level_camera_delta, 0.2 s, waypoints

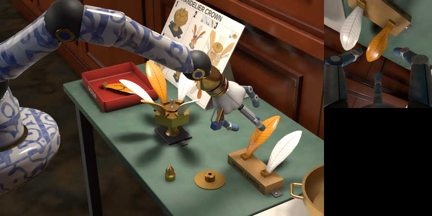R 209 750 1248, 59 77 25, -44 4 90, 80, tips 0 -48 147, 41 24 146, -41 24 146. Base. Camera 1694, -2 49 87, 100 4 0

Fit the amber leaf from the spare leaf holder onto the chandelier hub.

R504509504500501498501t500500500i500500500m499500500 B500500500
